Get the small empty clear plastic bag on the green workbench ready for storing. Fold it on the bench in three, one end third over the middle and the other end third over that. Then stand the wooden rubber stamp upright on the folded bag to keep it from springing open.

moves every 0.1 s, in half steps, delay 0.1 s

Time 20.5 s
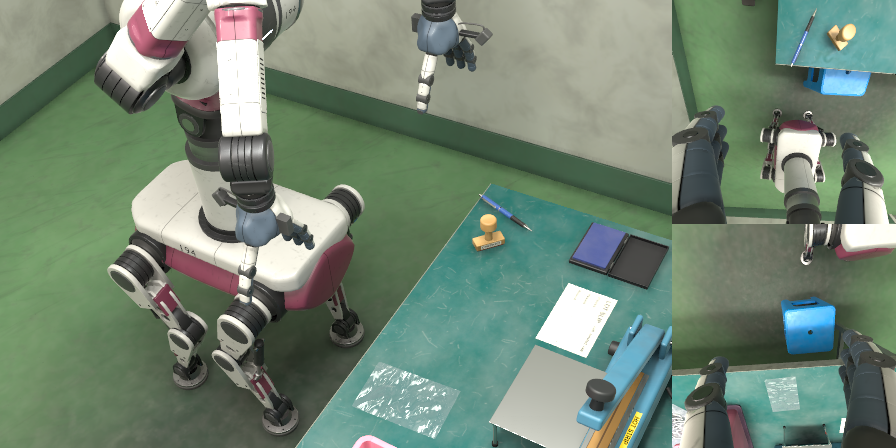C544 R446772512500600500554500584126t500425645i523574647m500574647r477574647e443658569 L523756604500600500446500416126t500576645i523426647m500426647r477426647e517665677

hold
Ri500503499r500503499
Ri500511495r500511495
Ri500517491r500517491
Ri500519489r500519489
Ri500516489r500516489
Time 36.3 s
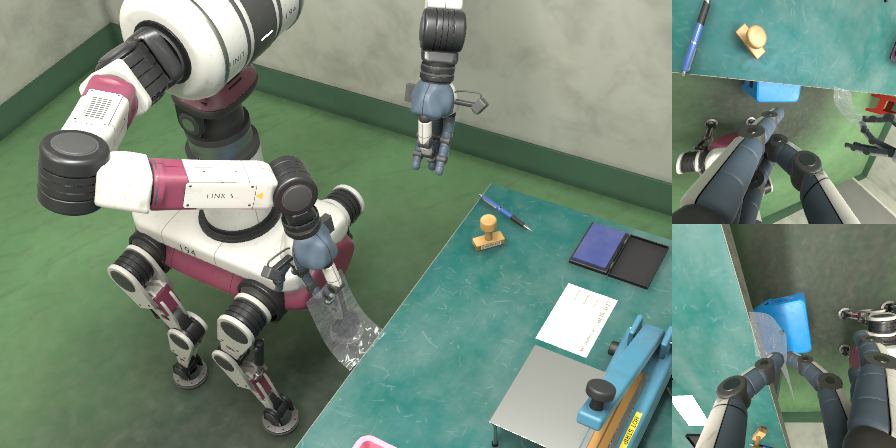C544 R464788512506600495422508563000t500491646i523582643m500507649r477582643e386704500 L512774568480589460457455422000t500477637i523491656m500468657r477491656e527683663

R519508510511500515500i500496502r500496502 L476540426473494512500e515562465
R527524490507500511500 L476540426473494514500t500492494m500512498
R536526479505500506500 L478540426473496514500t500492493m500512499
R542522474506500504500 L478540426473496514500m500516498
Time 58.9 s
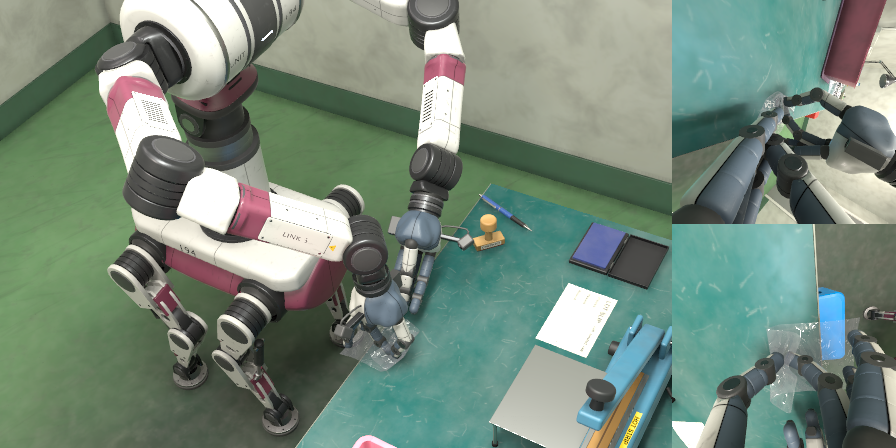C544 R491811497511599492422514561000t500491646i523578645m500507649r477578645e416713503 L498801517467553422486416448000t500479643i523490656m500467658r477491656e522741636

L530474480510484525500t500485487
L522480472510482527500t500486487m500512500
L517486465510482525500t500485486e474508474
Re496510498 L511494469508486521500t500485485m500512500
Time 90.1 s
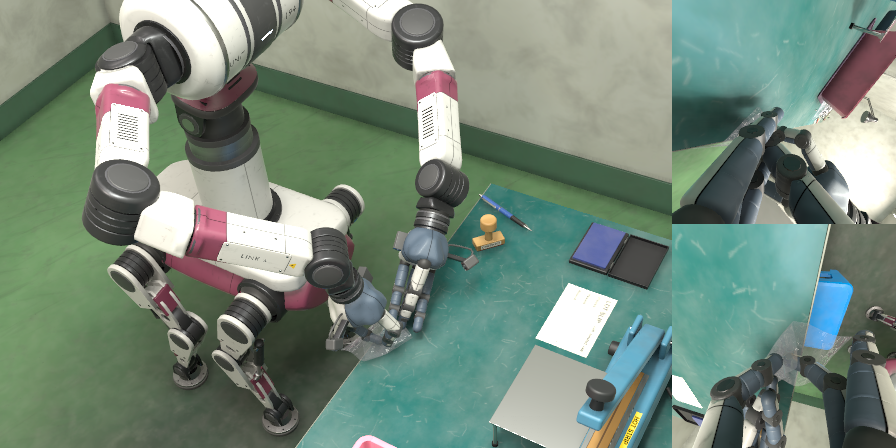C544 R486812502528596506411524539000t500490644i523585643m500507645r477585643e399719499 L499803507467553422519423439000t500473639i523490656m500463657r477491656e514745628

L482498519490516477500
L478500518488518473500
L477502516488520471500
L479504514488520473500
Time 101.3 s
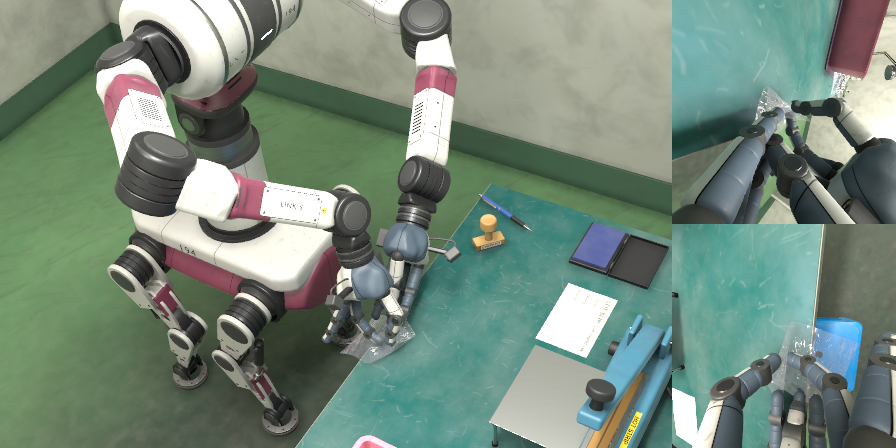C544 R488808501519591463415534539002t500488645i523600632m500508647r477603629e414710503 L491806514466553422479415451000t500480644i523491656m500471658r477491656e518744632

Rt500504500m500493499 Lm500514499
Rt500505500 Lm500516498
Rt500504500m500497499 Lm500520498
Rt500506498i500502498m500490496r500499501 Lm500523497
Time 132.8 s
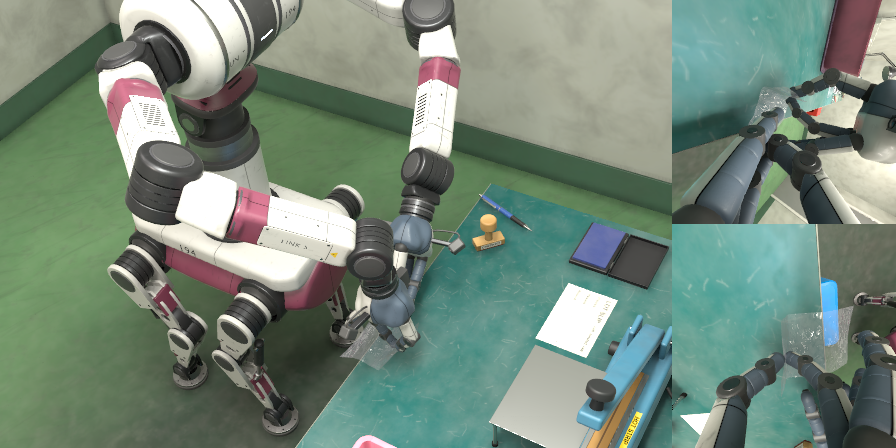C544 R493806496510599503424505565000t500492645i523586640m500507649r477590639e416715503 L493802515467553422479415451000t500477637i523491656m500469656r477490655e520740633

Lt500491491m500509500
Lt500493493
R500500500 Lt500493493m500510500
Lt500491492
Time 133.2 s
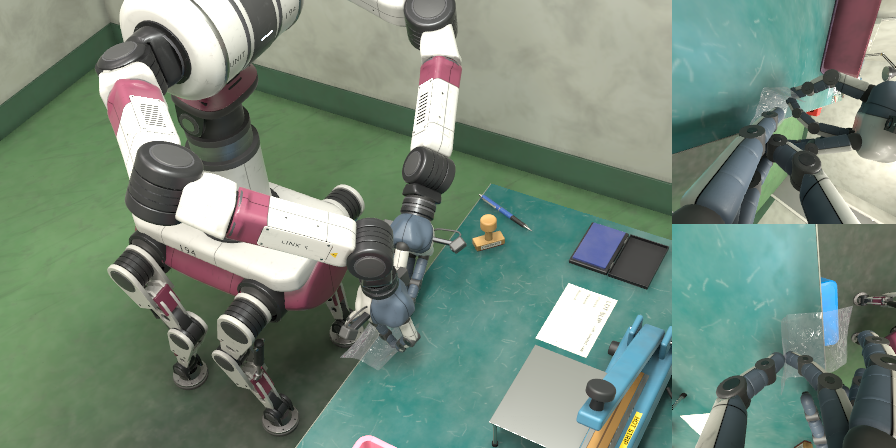C544 R493806496510599503424505565000t500492645i523586640m500507649r477590639e416715503 L494802515467553422479415451000t500477637i523491656m500468657r477490655e521740634

Lm500511499
Lt500493493m500510500
Lt500491492m500511499
Lt500493494m500510499
Lt500491493
R502500498 Lt500493494
R504500496500498502500 Lt500492493m500510499
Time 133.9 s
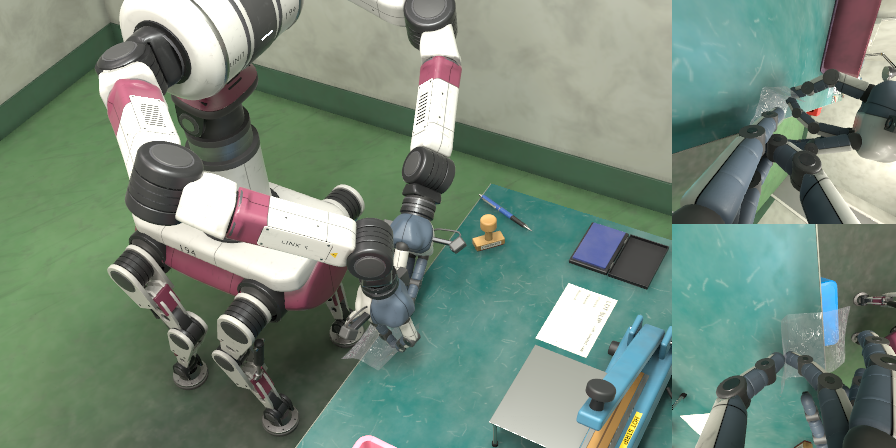C544 R493806496510599503424505565000t500492645i523586640m500507649r477590639e416715503 L494802515467553422479415451000t500477637i523491656m500468656r477490655e521740634

R508500495500494502500 Lm500512499
R510500495502494502500 Lm500510499
R510500495502494502500 Lt500491492m500510500
R508500495500494500500 Lt500493494m500512499
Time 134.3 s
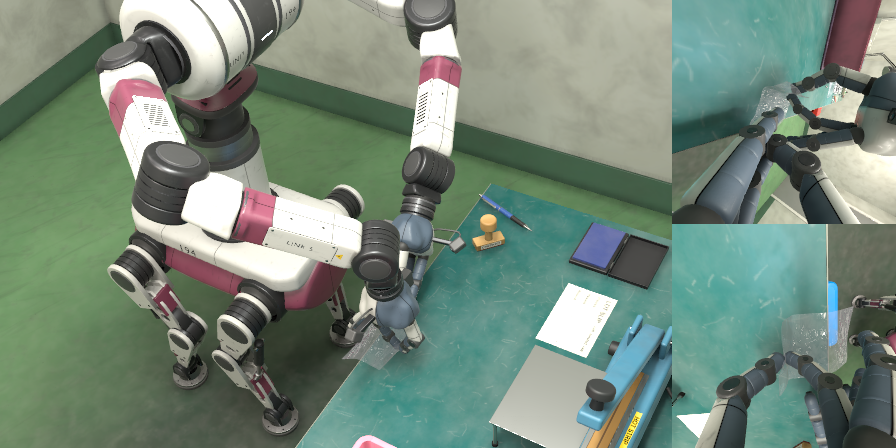C544 R495806495508600504422504562000t500492645i523586640m500508649r477590639e418716504 L493802515467553422479415451000t500476637i523491656m500468656r477490655e521740634

R506500495500496500500
R502500496500498500500 Lt500491492m500510499
Lm500510500
Lt500493493
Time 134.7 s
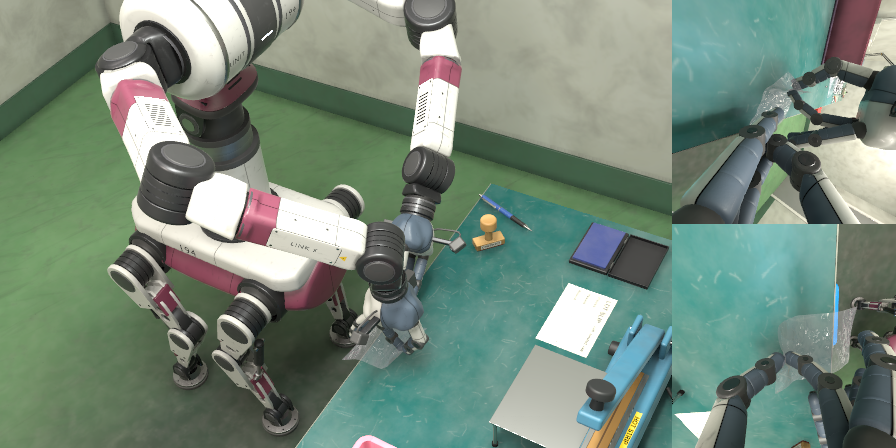C544 R496806494508600505420503560000t500492645i523586640m500508649r477590639e420716504 L494802515467553422479415451000t500476637i523491656m500467656r477490655e521740634

Lt500493493
Lt500492493m500511499
Lt500493494m500511499
Lm500510499
R502500498 Lt500492493m500512499
R504500498500498500500 Lm500510499
R506500499502496502500 Lt500490491
R508500497502494502500 Lt500493494m500512498
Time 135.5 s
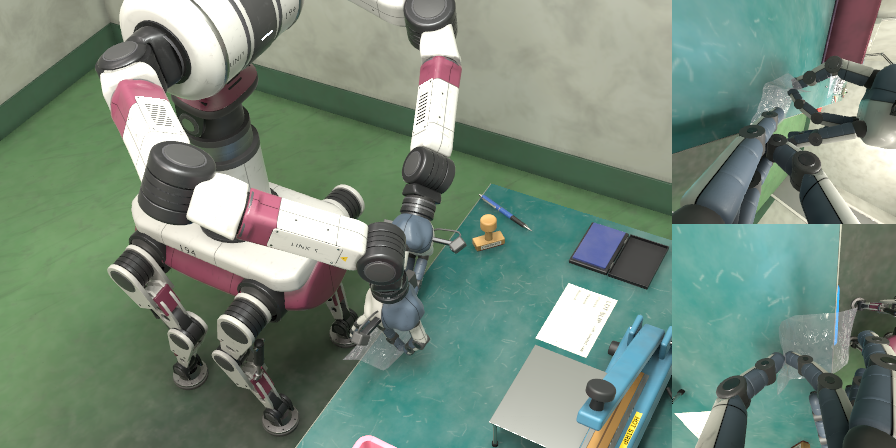C544 R497806494508600505419503559000t500492645i523586640m500508649r477590639e420717504 L494802515467553422479415451000t500476637i523491656m500468656r477490655e521740634

R511500493502494502500 Lt500492494m500511499
R513500493500494502500
R513500493500494502500 Lt500493495m500510499
R515500491502494500500 Lt500493493
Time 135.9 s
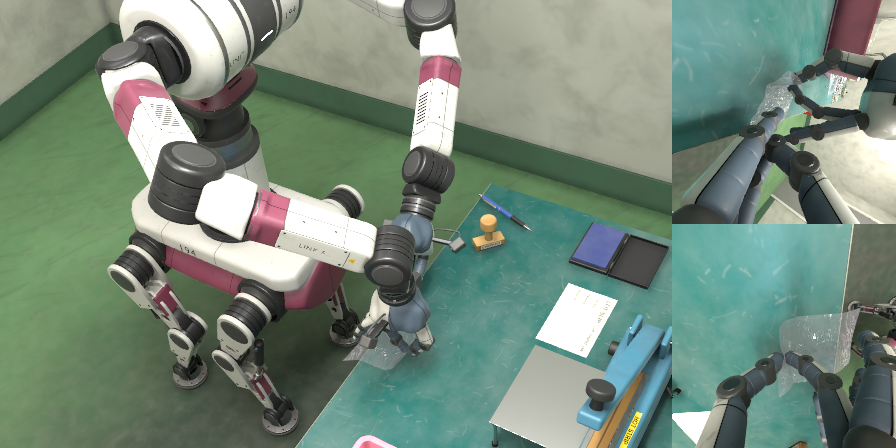C544 R498807493505600506417501555000t500492645i523586640m500508649r477590639e423718505 L493802515467553422479415451000t500475636i523491656m500467656r477490655e521740634

R513498491502496500500 Lt500492493m500511500
R509498491500496500500 Lt500495494
Lt500495495
R503498494 Lt500493493m500512499
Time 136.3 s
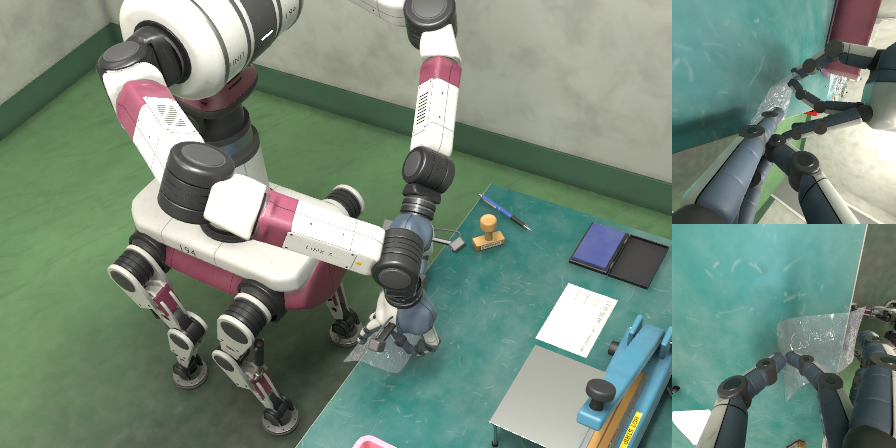C544 R500807492504600508415499552000t500493645i523586640m500509650r477590639e426719507 L494802515467553422479415451000t500476636i523491656m500467656r477490655e521740634

Lt500494495m500512498
Lm500510499
Lt500492493m500510499
Rt500504498 Lt500494494m500510500
Lt500494494
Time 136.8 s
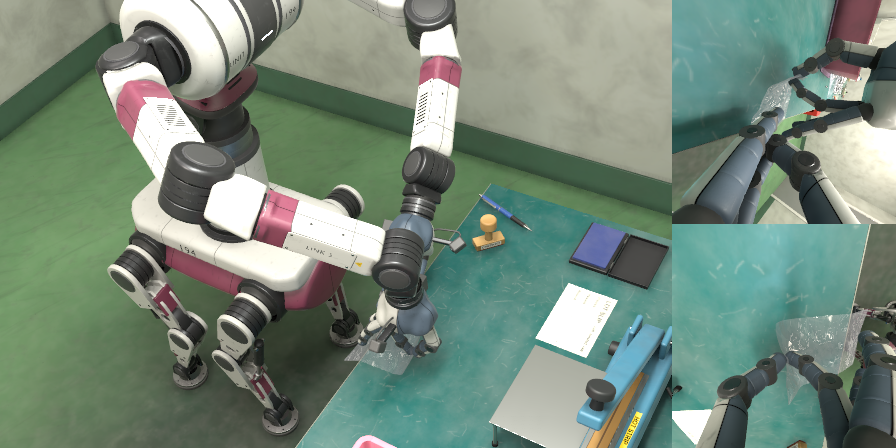C544 R500807491504600508415500553000t500494645i523586640m500509650r477590639e426720507 L494802515467553422479415451000t500476636i523491656m500468656r477490655e521740634

Lt500492493
Lt500492494
Lt500493494m500511499
Lt500493494
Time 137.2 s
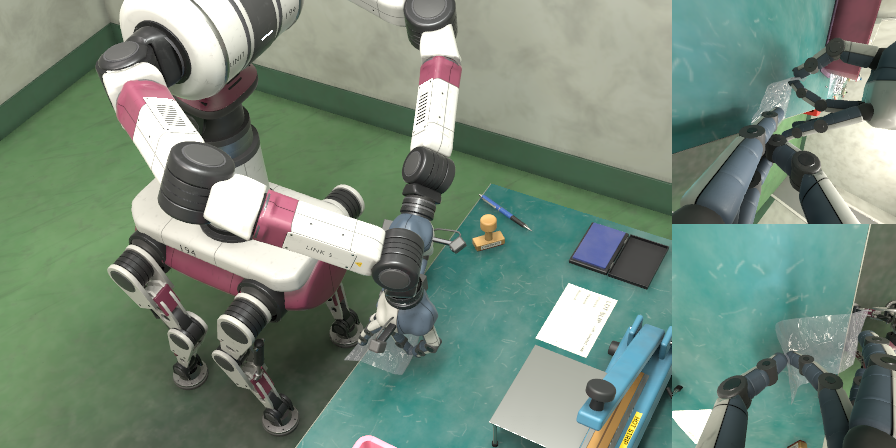C544 R500807491505600508415500553000t500495644i523586640m500509650r477590639e426719507 L494802515467553422479415451000t500475636i523491656m500467656r477490655e521740634

Lt500494495m500513498
Lt500493494m500511499
hold
Lt500491492
Lt500493494
Lt500493494m500511499
Lt500495496
hold
Lt500493494
Lt500494495
Lt500494494
Lt500495495m500511500
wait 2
Lm500513499
Lt500492493m500511499
Lt500490491
L498500500498500496500t500493494
R502500498500496500500 L496502500497504492500t500493494m500511499
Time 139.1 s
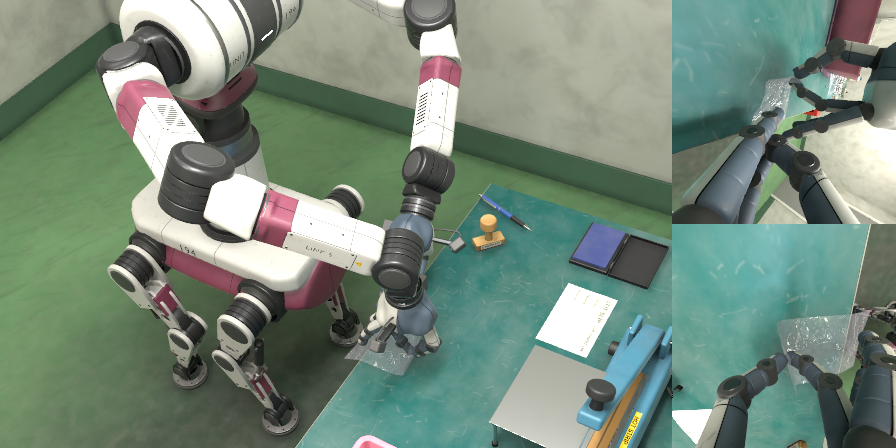C544 R501806491505600507415500553000t500495644i523586640m500509650r477591639e426719507 L494802515467553422479415451000t500475636i523491656m500467656r477490655e521740634

R504500496500492500500 L492502497495510486500t500495496
R506500497500490500500 L488504497492516477500t500494495
R506498497500490500500 L486502495488518473500t500493495
R506498497500492500500 L484504495488518473500t500494496m500511499
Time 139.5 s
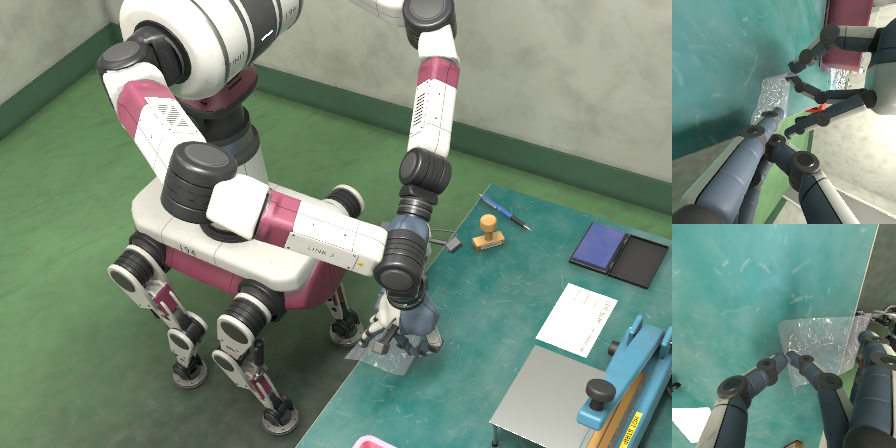C544 R501807491504600508413500548000t500495644i523586640m500509650r477591639e427720507 L492802515467553422467416456000t500475636i523491656m500467656r477490655e520740633

R504500496 L486508495492514479500t500494495e492514497
R502500496498498500500 L490512495495510488500t500495496e492518499
L494512496497506494500t500495495e492516497
L496512496e494512497
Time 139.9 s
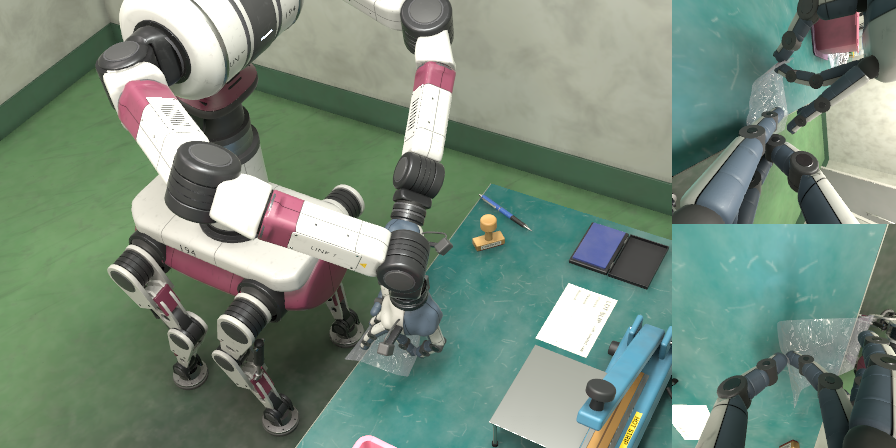C544 R502806491504600508411500545000t500494644i523586640m500509650r477591639e429720508 L489804514467553422450420466000t500475636i523491656m500467656r477490655e519742632

L498510496e496510498
L498508498t500495495m500511500e496508500
Lt500493495m500514500e498504500
Lt500491494m500518499
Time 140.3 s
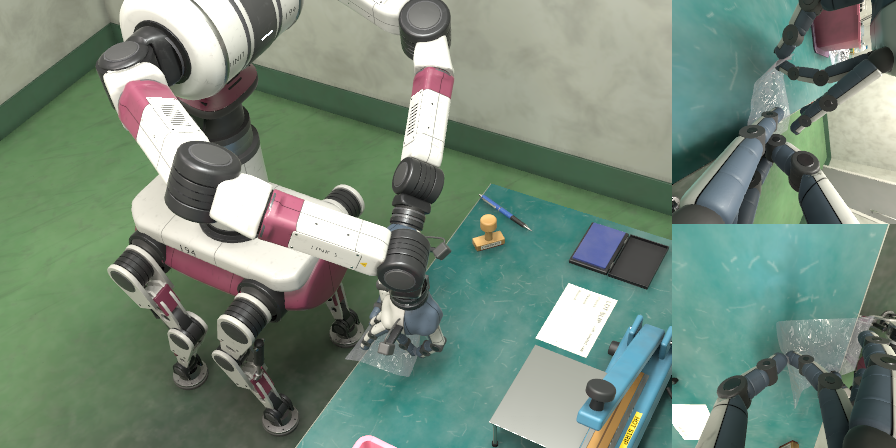C544 R502806491504600508411500545000t500494644i523586640m500509650r477591639e429720508 L489805513467553422449420467000t500475636i523491656m500468656r477490655e518744631

Lt500490494m500521499
Lt500489493m500524498
Lt500487491m500528497
L500504500t500488492m500529496
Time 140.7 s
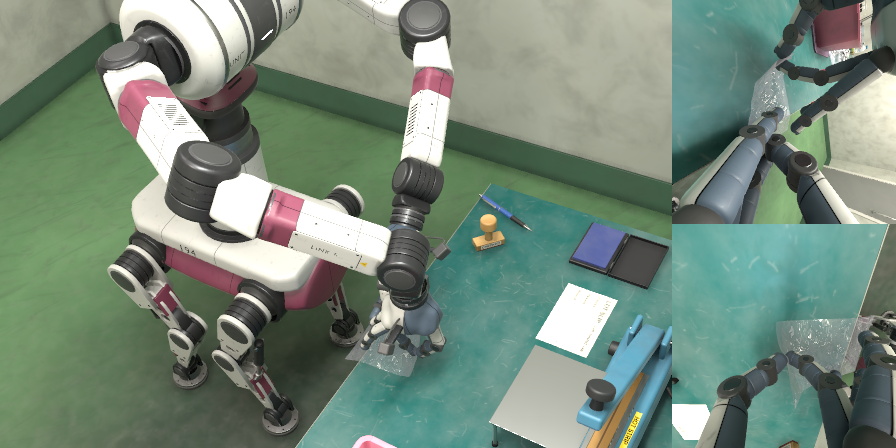C544 R502806491504600508411500545000t500494644i523586640m500509650r477591639e429720508 L488805513467553422449420467000t500476639i523491656m500468657r477490655e518744631

Lt500488492m500531496
Lt500488492m500534495
Lt500483487m500537494
Lt500483488m500539493
Lm500541492
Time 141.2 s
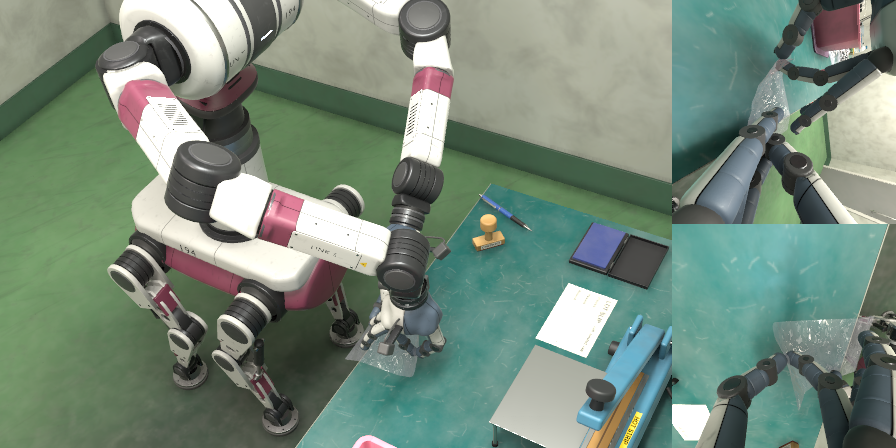C544 R502806491504600508411500545000t500494644i523586640m500509650r477591639e429720508 L488805513467553422449420468000t500477641i523491656m500468658r477490655e518744631

Lt500484489m500542492
Lt500484488m500543492
Lt500485489
Lt500484488m500521498
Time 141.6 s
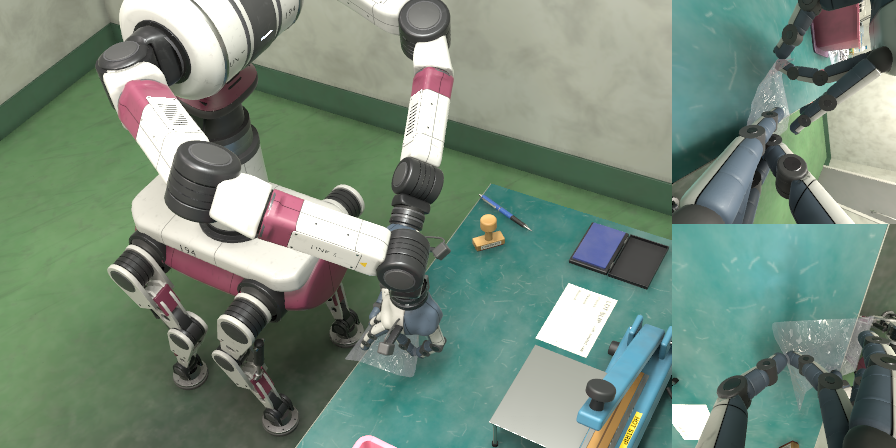C544 R502806491504600507411500545000t500494644i523586640m500509650r477591639e429720508 L488805513467553422449420468000t500478642i523491656m500468658r477490655e518744631

Lt500484489m500524497
Lt500483488m500522498
Lt500485490
Lm500525497
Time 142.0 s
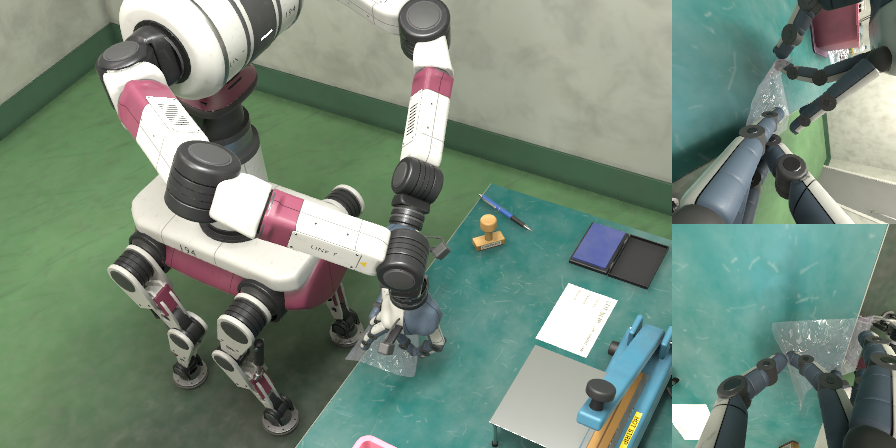C544 R502806491504600507411500545000t500494644i523586640m500509650r477591639e429720508 L488805513467553422449420468000t500477642i523491656m500467658r477490655e518744631

Lm500525498
Lm500524498
Lm500526497
Lt500484488m500524498
Lt500484489m500523498
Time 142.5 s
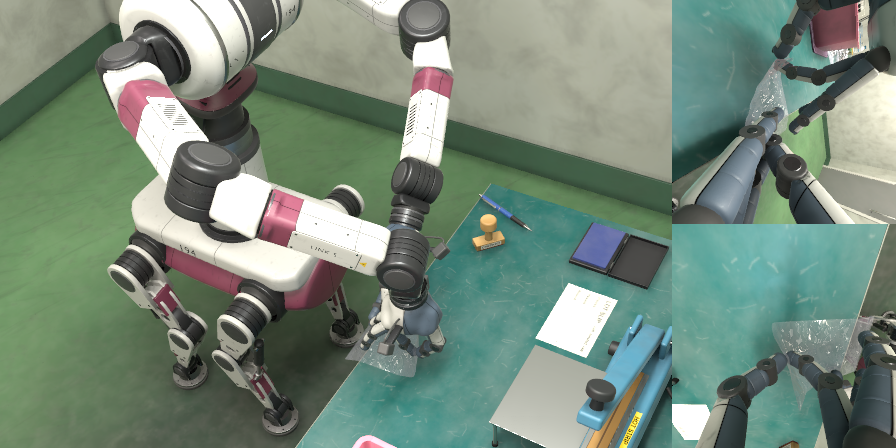C544 R502806491504600507411500545000t500494644i523586640m500509650r477591639e429720508 L488805513467553422449420468000t500479643i523491656m500467658r477490655e518744631

Lt500482488
Lt500484489
Lt500482488
Lt500484489
Lt500483488
Lt500485490
Lt500483488
Lt500484489
Lt500482488
Lt500484489
Lt500483488
Lt500484489
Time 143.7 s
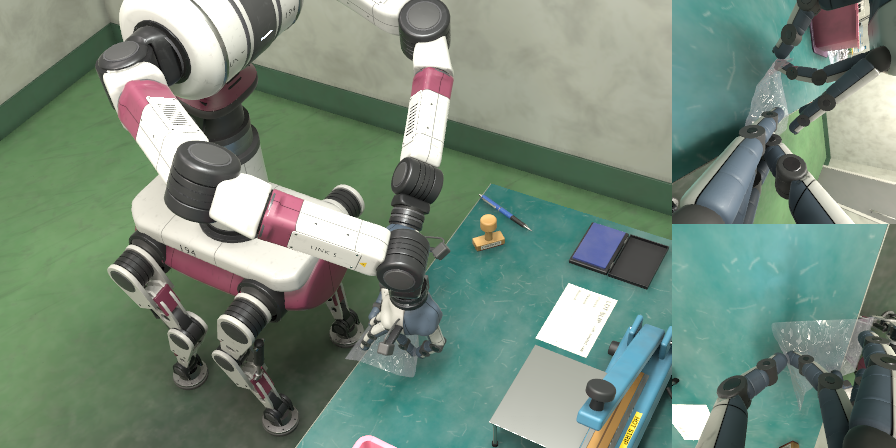C544 R502806491504600507411500545000t500494644i523586640m500509650r477591639e428720508 L488805513467553422449420468000t500479643i523491656m500467658r477490655e518744631

Lt500483488
Lt500484489
Lt500482488
Lt500484489
Lt500483488
Lt500485490
Lt500483488
Lt500484489
Lt500482488
Rr500503498 Lt500483489
Rt500500499i500503498m500489494r500504497 L502504502t500482488
Rt500493501i500510494m500498496r500507494 Lt500484489
R500500502498500500500t500488501i500514491m500506496r500507494 L502502502t500483488
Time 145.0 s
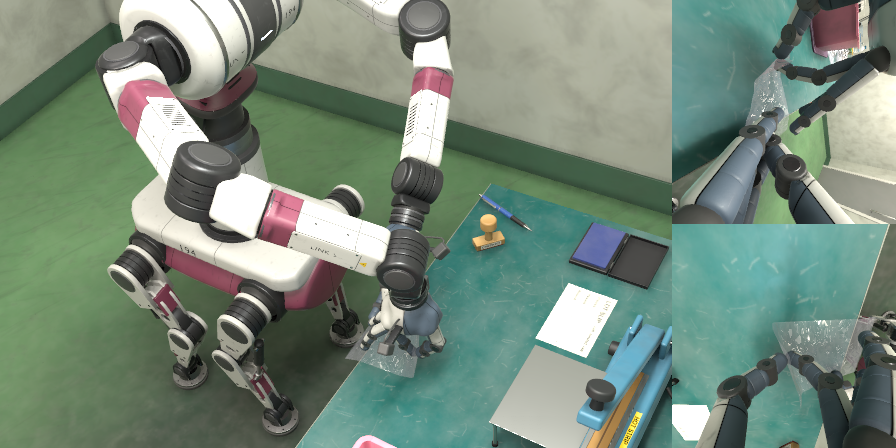C544 R502806491504600507411500545000t500495644i523587640m500509650r477593637e429720508 L488805513467553422449420468000t500479643i523491656m500467658r477490655e518744631

R498502504496500498500t500488501i500513491m500508497r500507494e488500495 Lt500484489
R496502506494502497500m500509499e485498493 L502504500t500482488
R495502508492504495500m500505500r500506495 L502504500t500484489
Rr500506495 Lt500482488
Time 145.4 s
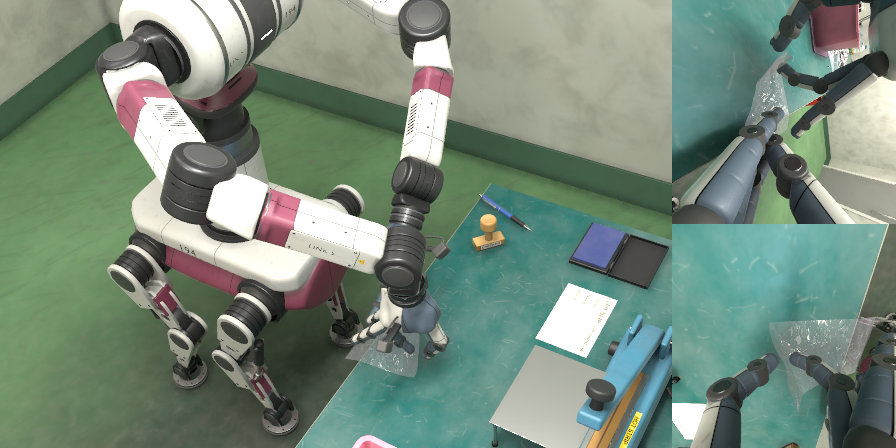C544 R502806491505600505411502545015t500483645i523601630m500515646r477597634e427720507 L488805513467553422449420468000t500479643i523491656m500467658r477490655e518744631

R500502502i500502498r500506494 Lt500484489
Rr500503497 Lt500482488
R500502500500500500500r500502498 Lt500484489
R500500500 Lt500483488
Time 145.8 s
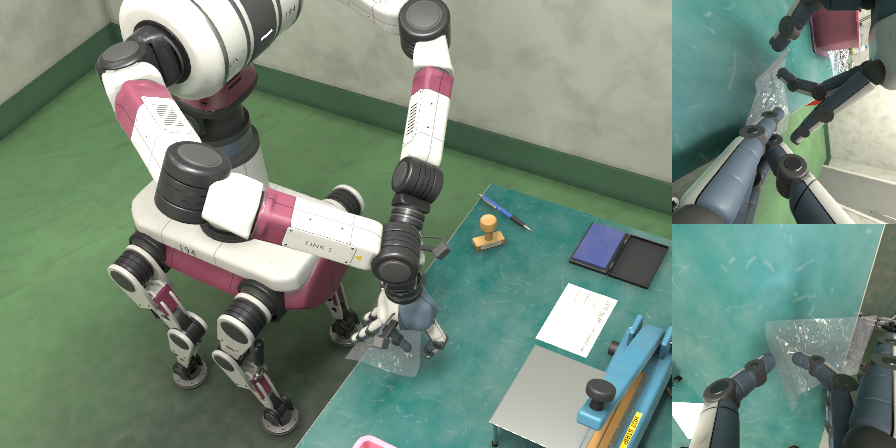C544 R501807492507600502412505546018t500481645i523601631m500517646r477600631e425719506 L488805513467553422449420468000t500479643i523491656m500467658r477490655e518744631

Lt500484489
Rr500504496 Lt500483488
Lt500484489
Lt500482488
Lt500484489
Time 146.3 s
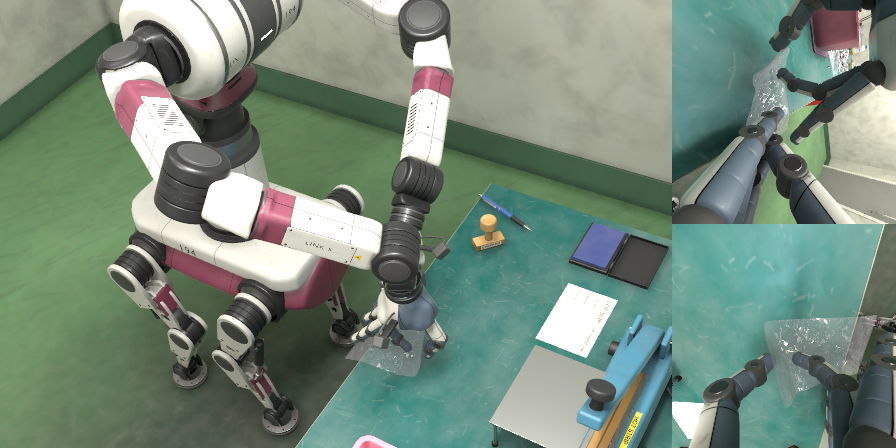C544 R501806492507600502412505546018t500481645i523601631m500517646r477600631e425719506 L488805513467553422449420468000t500479643i523491656m500467658r477490655e518744631

Lt500482488
Lt500484489
Lt500482488
Lt500484489
Lt500482488
Lt500484489
Lt500482488
Lt500484489
Lt500483488
Lt500484489
Lt500483488
Lt500484489
Lt500482488
Rt500502500i500502498m500499500r500503498 Lt500484489
R502500498504500502500t500502499i500501499m500497499r500502498 Lt500483488
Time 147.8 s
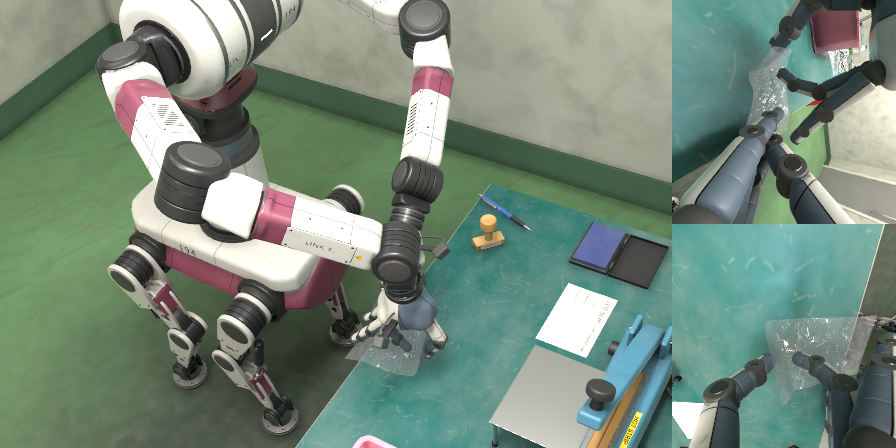C544 R501806492507600502412505546018t500481645i523601631m500517646r477600631e425719506 L488805513467553422449420468000t500479643i523491656m500467658r477490655e518744631

R502498498510500503500t500501500i500502498m500499500r500502498 Lt500484489
R504498500514498503500t500501500i500502498m500499500 Lt500483488
R504498498516496505500t500504499i500500499m500495499r500498502 Lt500484489
R504498498512498505500t500503501i500502498m500497501r500501500 Lt500482488
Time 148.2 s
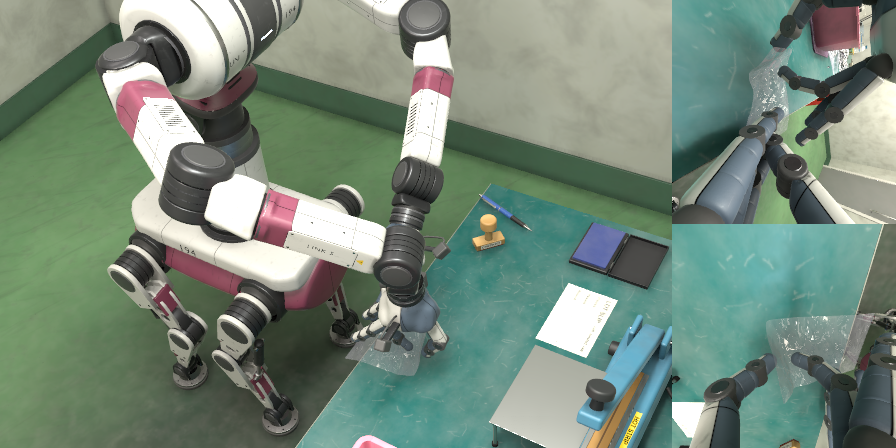C544 R502806492505600508411501546016t500483645i523600631m500516646r477602630e427721507 L488805513467553422449420467000t500479643i523491656m500467658r477490655e518744631

Rt500502499m500497499r500499501 Lt500484489
R500500500502500500500t500500501m500501501r500501499 Lt500483488
Rt500502499m500497499r500501499 Lt500484489
R500502500t500500501m500500501 Lt500483488
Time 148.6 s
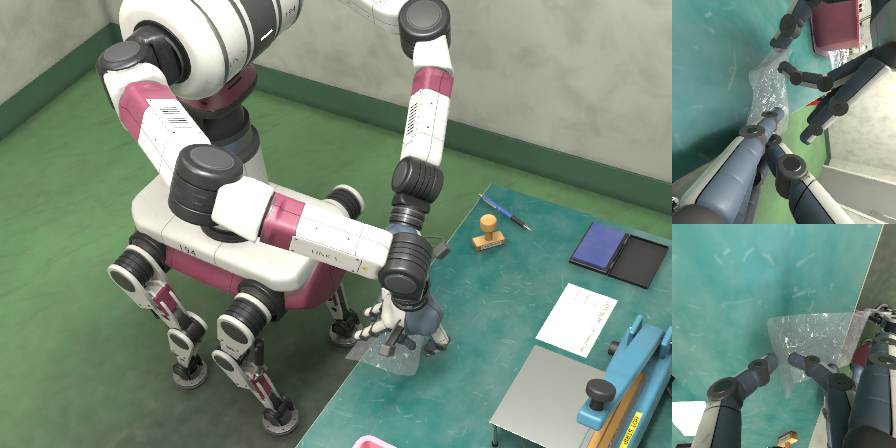C544 R502805492503599514411496545010t500485644i523599632m500512646r477601631e429722508 L488805513467553422449420467000t500479643i523491656m500467658r477490655e518744631

Rt500504501m500497501 Lt500484489
Rm500497501 Lt500482488
Rt500505500m500495500 Lt500483489
Rt500506500m500494500 Lt500483488
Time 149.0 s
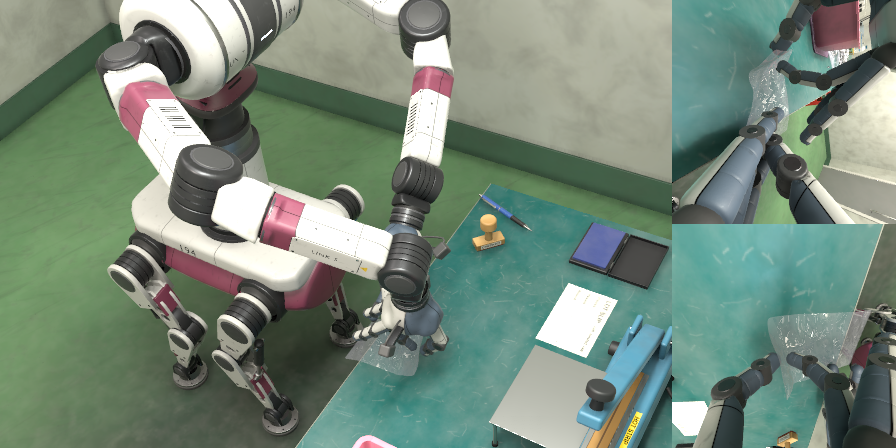C544 R502806492503599514411496545004t500488645i523599632m500510647r477601631e429722508 L488805513467553422449420467000t500479643i523491656m500467658r477490655e518744631

Rt500506500m500495500 Lt500485490
Rt500506500m500494500 Lt500483488
Rt500507499m500493499 Lt500484489
Rt500506498m500493497 Lt500482488
Rt500510496i500501499m500486494r500499501 Lt500483489
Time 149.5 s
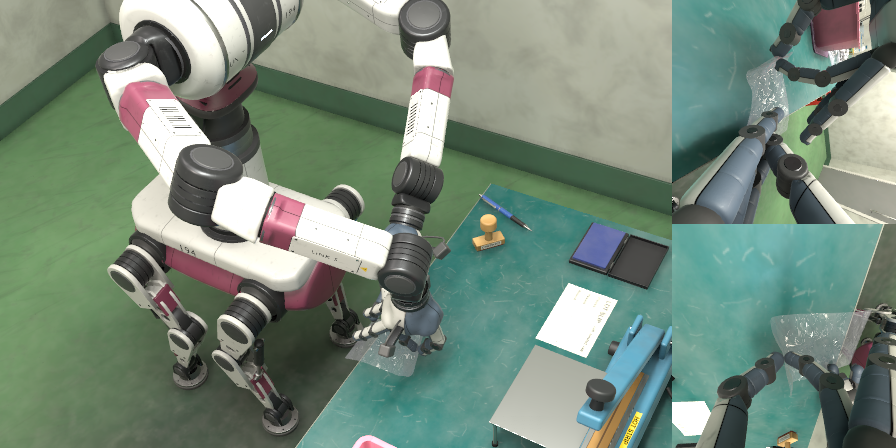C544 R502806492503599514411496545000t500491647i523599632m500508649r477601631e429722508 L488805513467553422449420467000t500479643i523491656m500467658r477490655e518744631

Rt500512495i500497503m500484493r500495504 Lt500482488
Rt500511495i500494505r500492506 Lt500484489
Ri500493505r500493505 Lt500483488
Ri500494504r500493505 Lt500484489
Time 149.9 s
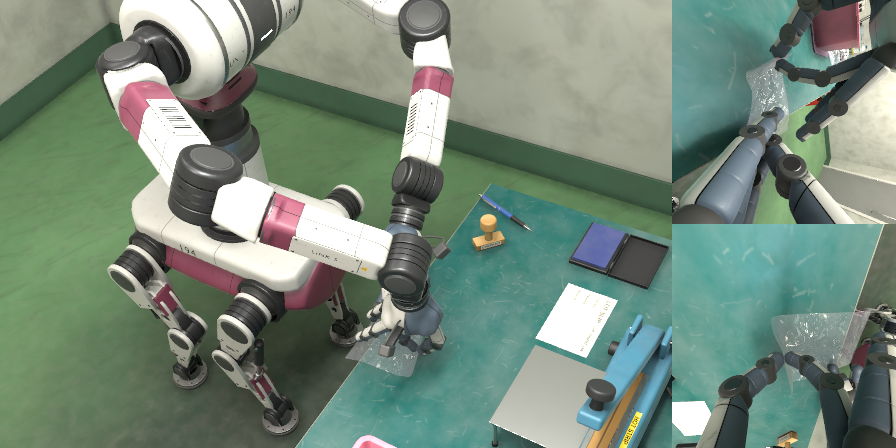C544 R502806492503599514411496545000t500492647i523595636m500508649r477595636e429722508 L488805513467553422449420467000t500479643i523491656m500467658r477490655e518744631

Ri500496503r500493504 Lt500482488
Ri500494504r500493504 Lt500483489
R498500500498500498500r500493504 L500504500498502496500t500482488
R496498502496500498500i500498501r500493504 L500504502497504492500t500485490
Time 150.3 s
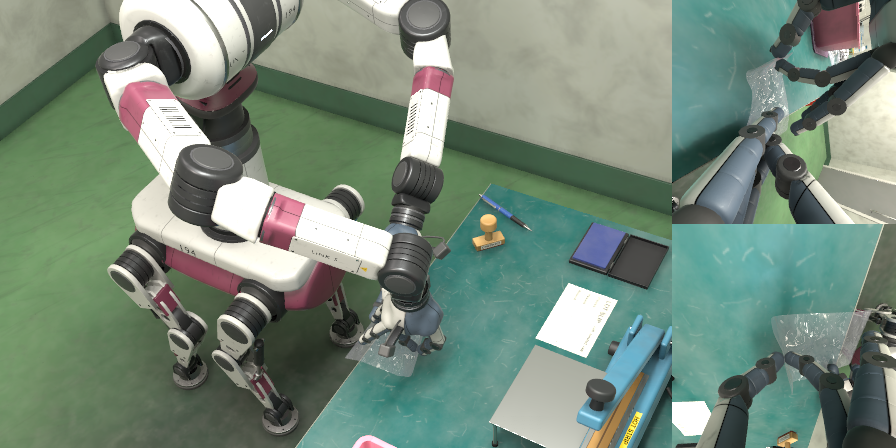C544 R502806492503599514411497545000t500492647i523588640m500508649r477587641e429722508 L488805513467553422449420468000t500479643i523491656m500467658r477490655e518744631

R494498503494500496500i500499500r500493504 L498504502495508488500t500483488
R494496505493500491500i500499500 L498506504493512483500t500484489
R490494505489500489500i500497502r500497501 L498506504493512483500t500483488
R489494507489500489500i500495502 L498504502495508486500t500483489
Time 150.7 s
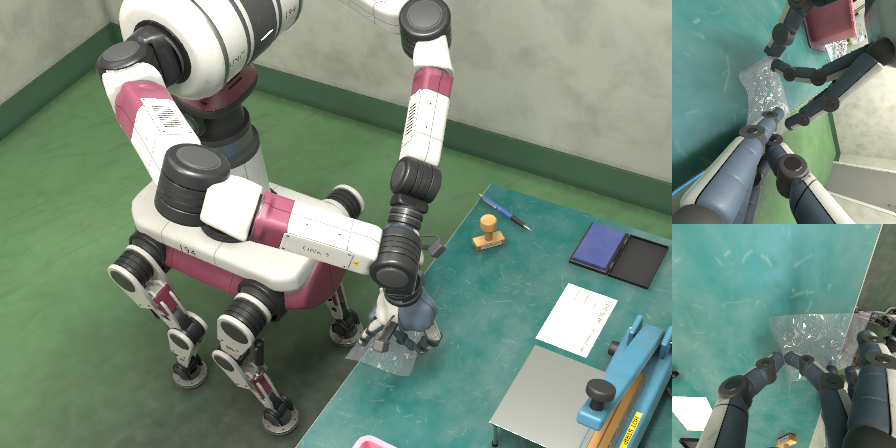C544 R501805493508599509411503545000t500491647i523586642m500508649r477580645e425720506 L488805514467553422439425475000t500480643i523491656m500468658r477490655e518744632

R487494509491500489500i500496502r500498500 L500504502497504492500t500482487
R487496509493500489500 Lt500484488m500522498
R487498509493500489500i500497501 Lt500483487m500521498
R487498509493500489500 Lt500484487m500514499
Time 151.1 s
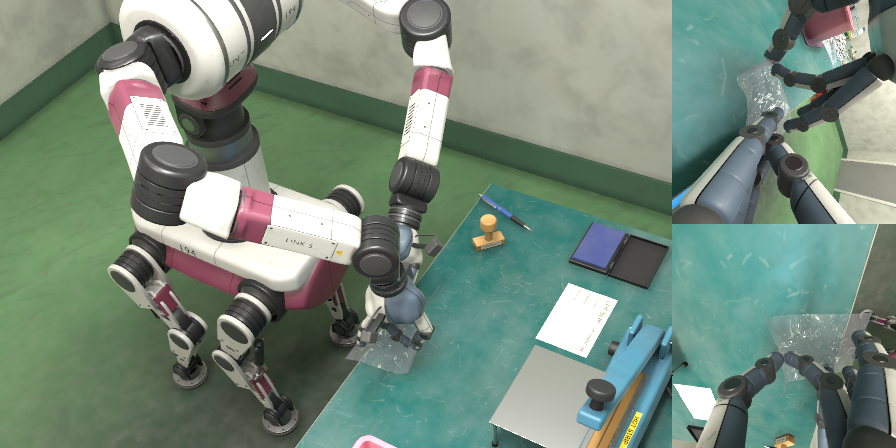C544 R499804494516599501412514545000t500491647i523581644m500508649r477577645e417716503 L487806514467553422435427478000t500481644i523491656m500468658r477490655e518744632

R489498507497500492500i500497501 Lt500483485m500519499
R492500505499500494500 Lt500482484m500514499
Lt500481484m500519499
Lt500481485
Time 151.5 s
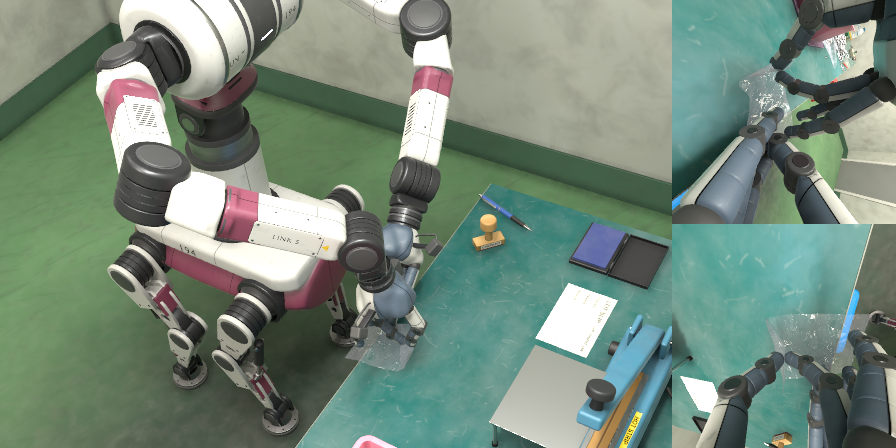C544 R497804495522598498413521544000t500491647i523578645m500508649r477577645e412714502 L488806514467553422435427478000t500479642i523491656m500468658r477490655e518744632

Lt500484488m500520498
hold
Lm500521498
Lt500485489
Lm500518499
Lt500484489m500522498
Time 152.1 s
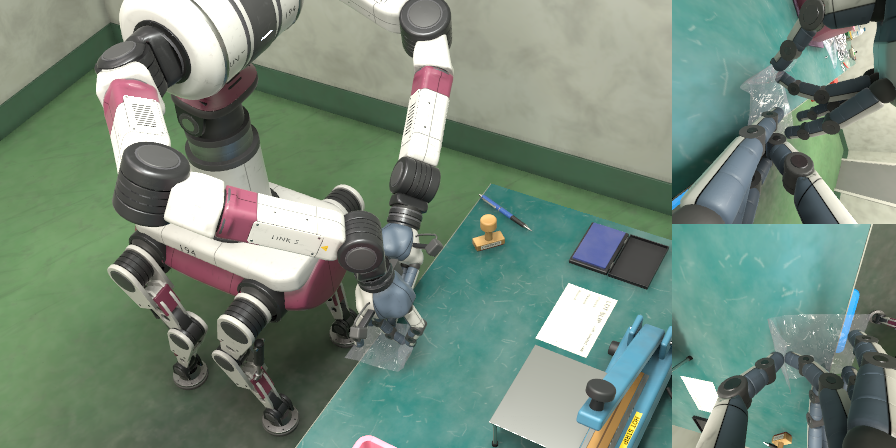C544 R497804495522598498413520544000t500491647i523578645m500508649r477577645e412714502 L488806514467553422435427478000t500479642i523491656m500468658r477490655e518744632

Lt500484489m500522498
Lt500484490
hold
Lt500486490
Lt500487491
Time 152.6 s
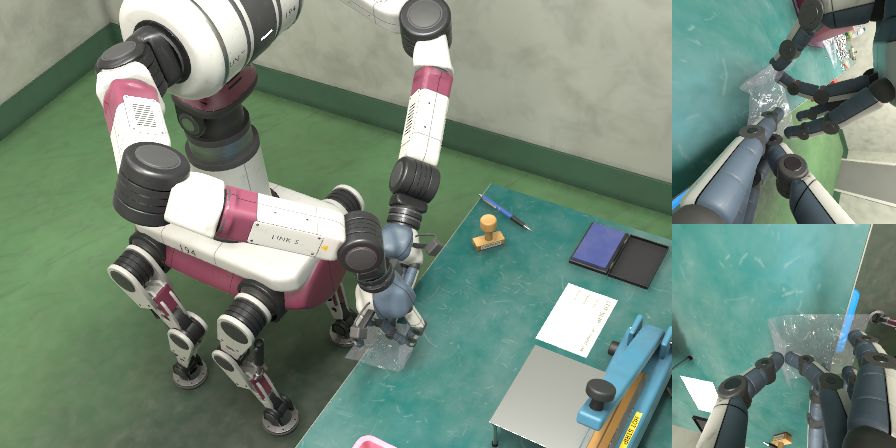C544 R497804495522598498413520544000t500491647i523578645m500508649r477577645e412714502 L487806514467553422435427478000t500479643i523491656m500468658r477490655e518744632

hold
hold
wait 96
R498502502498500498500
R496502502
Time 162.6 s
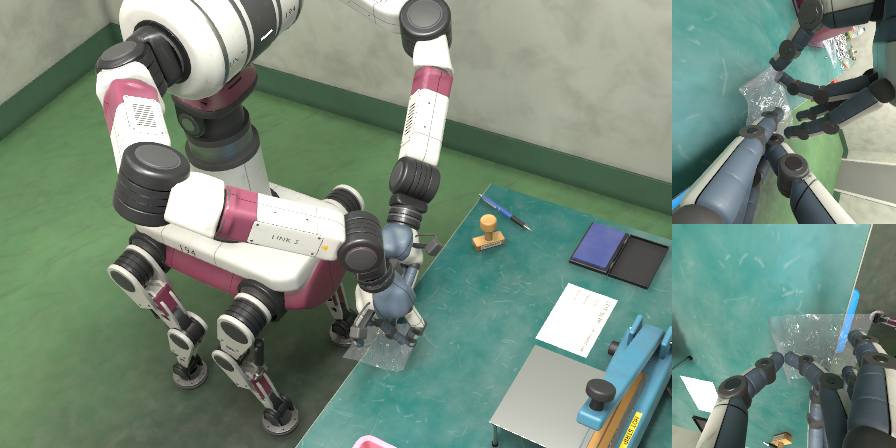C544 R497804495522597498413521544000t500491647i523578645m500508649r477577645e412714502 L487806514467553422435427478000t500479643i523491656m500468658r477490655e518744632

R494502503496502498500
R492502503496504496500
R490502505497504494500
R490504505496504496500
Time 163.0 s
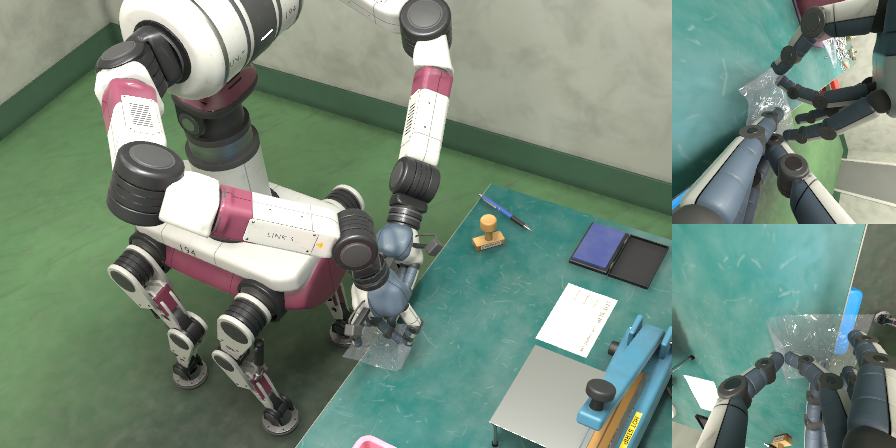C544 R495804496525597495414524545000t500491647i523578645m500508649r477577645e410713501 L488806514467553422435427478000t500479643i523491656m500468658r477490655e518744632

R492502505496502498500
R494502503498502498500
hold
hold
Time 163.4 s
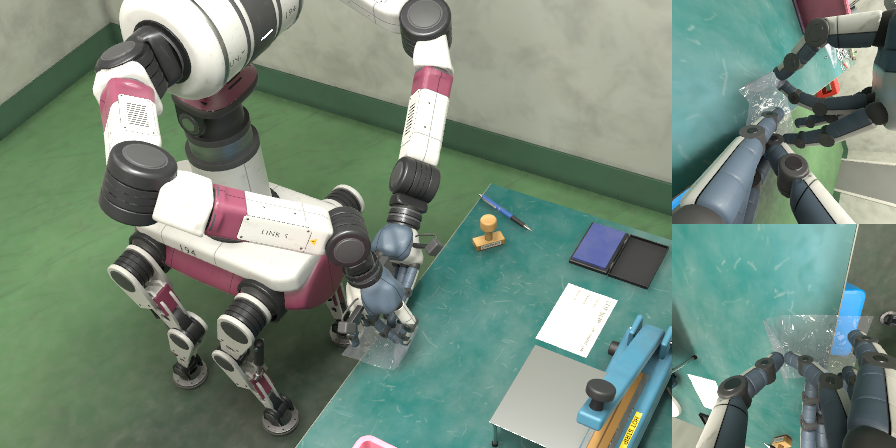C544 R494804497527596493416528546000t500491647i523578645m500507649r477577645e407712501 L487806514467553422435427478000t500479643i523491656m500468658r477490655e518744632

hold
hold
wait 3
R500502500
R498502502498500500500
